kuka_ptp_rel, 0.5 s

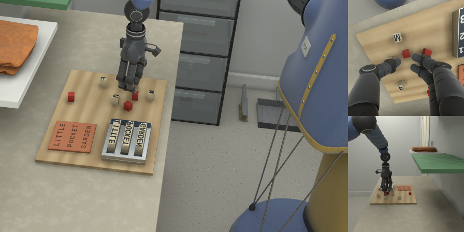R joints 119 38 -119 119 -70 14 115, 665 -188 72, 0 0 -100, 60 80 0, 24, tips 0 -24 177, 15 23 178, -15 23 178. Torso joints 544. Base. Camera 955 1358 1148, -22 -76 -61, -97 21 9

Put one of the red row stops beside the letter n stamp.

PTP_REL {A1 -2.03, A2 -0.14, A3 -0.34, A4 0.13, A5 0.99, A6 -2.66, A7 -0.19}
